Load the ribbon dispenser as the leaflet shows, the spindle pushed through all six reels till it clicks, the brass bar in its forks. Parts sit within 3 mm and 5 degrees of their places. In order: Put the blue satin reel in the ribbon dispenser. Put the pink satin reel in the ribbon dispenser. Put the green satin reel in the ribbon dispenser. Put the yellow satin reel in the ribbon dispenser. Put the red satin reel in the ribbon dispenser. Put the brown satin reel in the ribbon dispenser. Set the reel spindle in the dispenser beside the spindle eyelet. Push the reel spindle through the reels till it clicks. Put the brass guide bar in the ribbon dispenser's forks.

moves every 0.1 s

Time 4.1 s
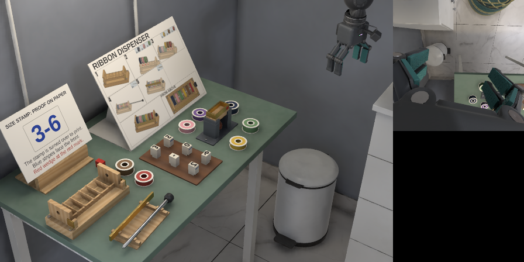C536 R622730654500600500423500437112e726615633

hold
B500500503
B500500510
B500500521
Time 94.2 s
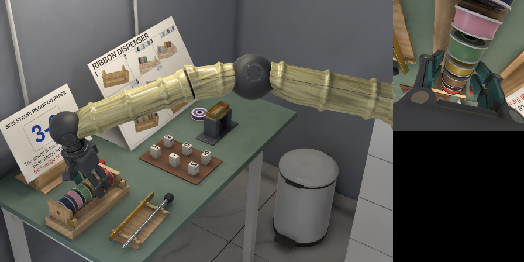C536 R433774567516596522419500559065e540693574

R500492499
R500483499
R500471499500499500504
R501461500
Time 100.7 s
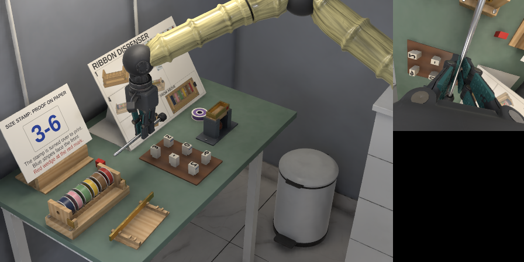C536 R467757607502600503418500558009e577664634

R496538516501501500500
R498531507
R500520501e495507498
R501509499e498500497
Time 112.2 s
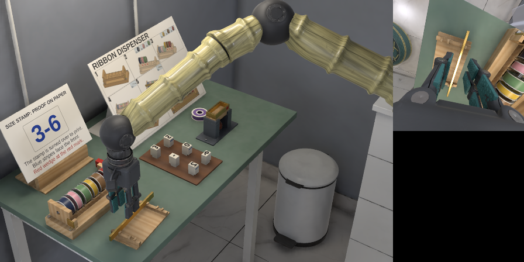C536 R458769539500600500414500550033e553666597

hold
R501500502
hold
hold
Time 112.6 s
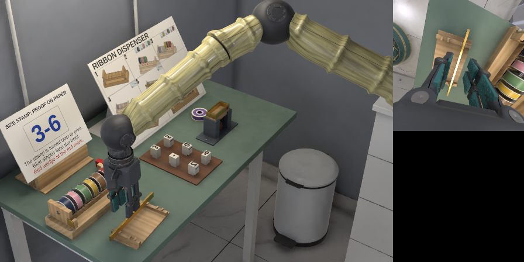C536 R459769539500600500414500550033e554666597

hold
R500507499500500501496
R499515499500500501492
R499520499
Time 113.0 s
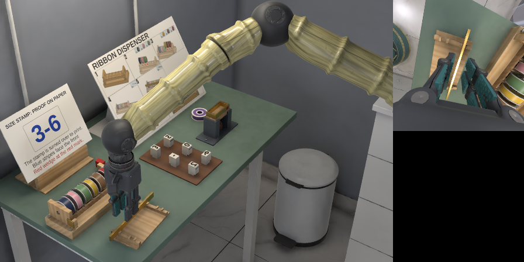C536 R458773539499600500414500550025e553668597

R499519499
R500516499e496506495
R500512499
R500506499
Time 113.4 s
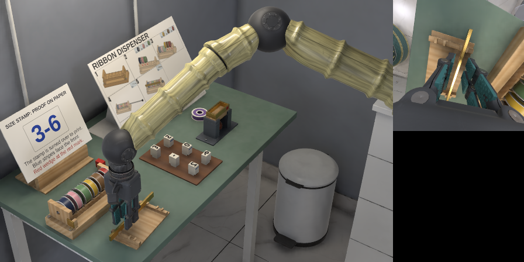C536 R458780539499600500414500550025e551671596

hold
hold
R500499500500500500475
hold
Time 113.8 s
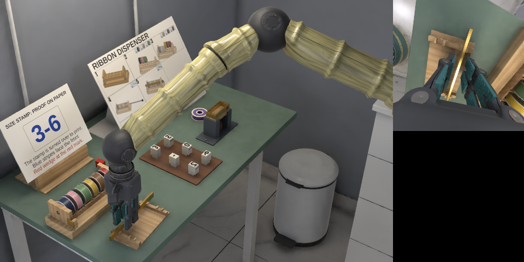C536 R458780539499600500414499550023e551671596

hold
hold
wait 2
R501488499
R498475500
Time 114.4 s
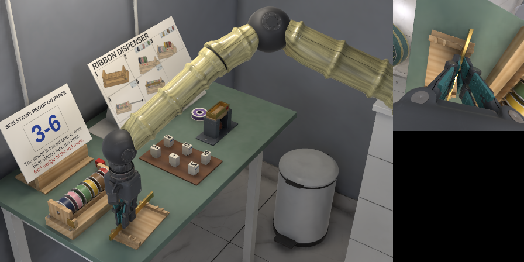C536 R458778539499600500414500550006e552671596

R487463503501502499500
R474460506502503499500
R464461507502503499500
R462466510502503499500
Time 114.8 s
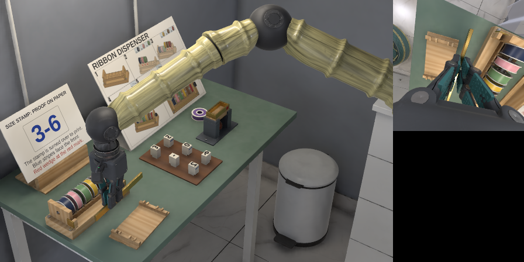C536 R448762542501600502415500553006e551669591

R463476514503504499500
R467488515503505499500
R479504509502504499500
R491514503502502500500
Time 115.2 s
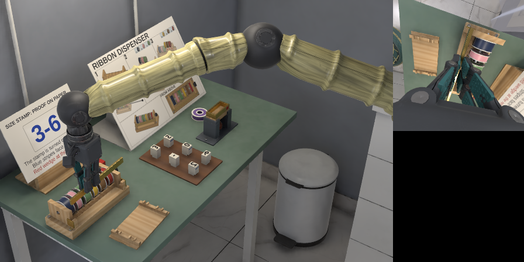C536 R435756547504600504419501558006e545676581

R499512501
R501503499
hold
hold
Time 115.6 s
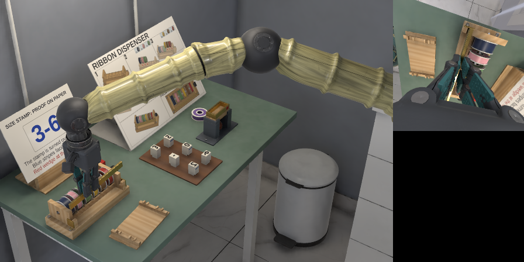C536 R434760547503600505419499559006e545678580

R500507500500499500500
R500514500
R500517500
R500513500
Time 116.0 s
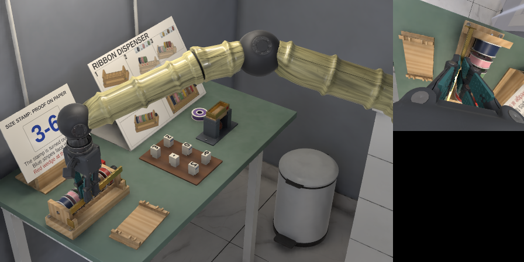C536 R434765547503600505419500558006e544680581

R499508501
R498504503
R499505502
R499507500
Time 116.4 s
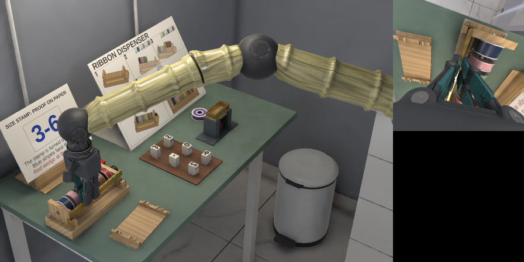C536 R434767548503600505419500558006e543683580

R499506499e499500495
R498503499
R498503499498500502500
R499506500497500503500
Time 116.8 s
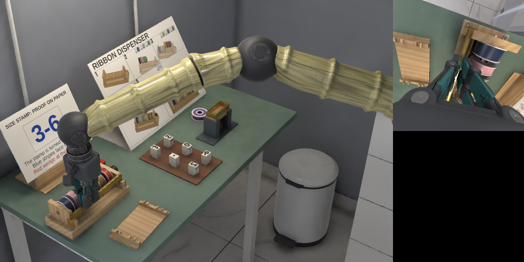C536 R433770547502600504419500558006e543683580

R500507501497500503500
R501507500498500502500
R500504500
R500501500
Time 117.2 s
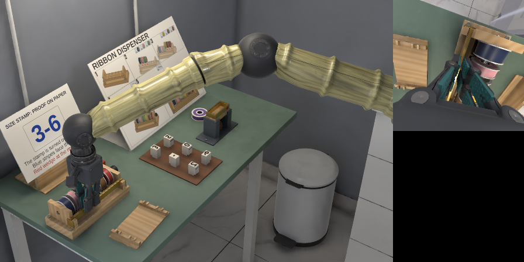C536 R434773547499600500419499558006e544683584

hold
R500499501
R501500501500500500510
R501500500500500500505
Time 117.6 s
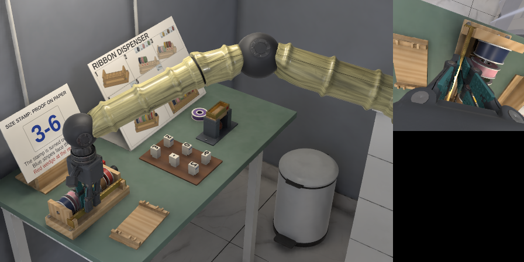C536 R434773548499600500419499558008e544683584

R501497499500500500504
R501489499
R501478499500500500518
R503463497
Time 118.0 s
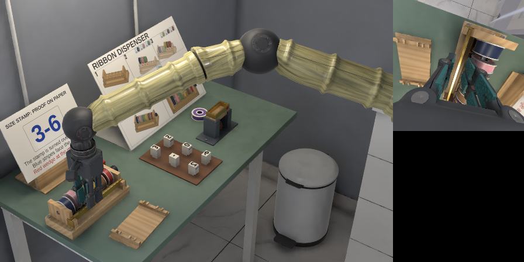C536 R434767547499600500419499558028e545680584

R504454496500500500537
R504452496
R503455497500500499534
R503463498
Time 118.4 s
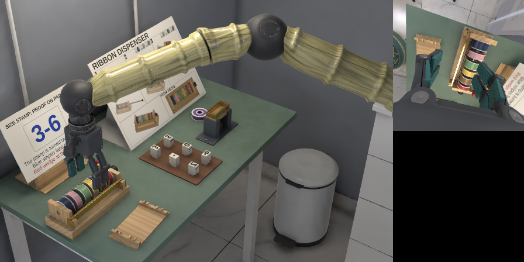C536 R436749546499600500419499558072e548671585

R502475499
R501487499
hold
hold
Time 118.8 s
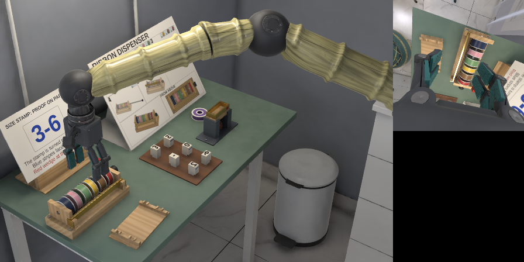C536 R436742546500600500419500558075e549668584

hold
hold
hold
hold
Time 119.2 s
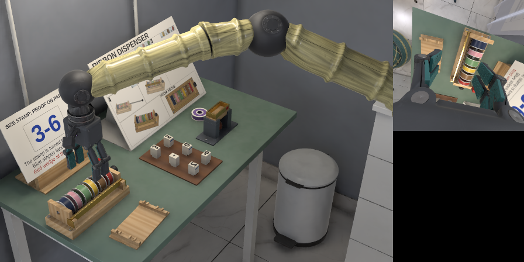C536 R436742546500600500419500558075e549668584

hold
hold
hold
hold
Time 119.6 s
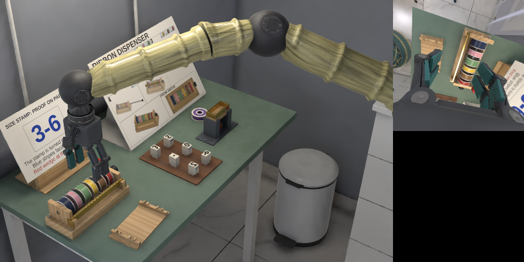C536 R436742546500600500419500558075e549668584

done
